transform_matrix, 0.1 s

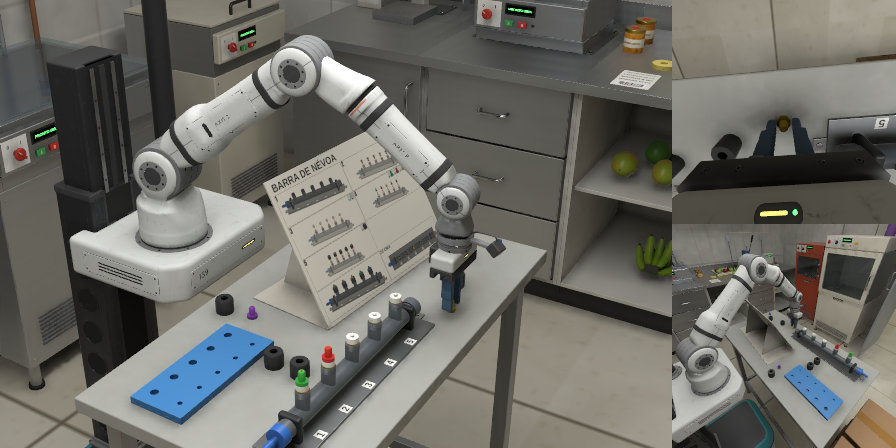R 671 100 22, 0 0 -100, 0 -100 0, 23. Camera 1303 -1326 987, -47 75 -46, 85 53 -1
matrix: 1.000 0.002 -0.005 0.671 0.002 -1.000 0.001 0.100 -0.005 -0.001 -1.000 0.022; gripper: 0.023

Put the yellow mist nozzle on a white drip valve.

gripper: 0.017
